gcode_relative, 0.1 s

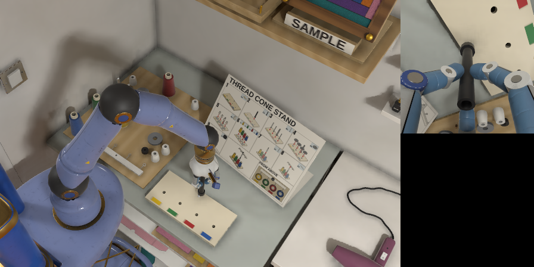R 383 -245 131, 2 1 -100, -50 86 0, 10, tips 0 -13 146, 10 6 146, -13 7 146. Base. Camera -275 -647 1439, 50 32 -80, 59 -81 4

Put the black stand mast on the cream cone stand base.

G91 G1 X-2.1 Y0.5 Z-0.9 A0.0 B0.0 C0.0 S0.0
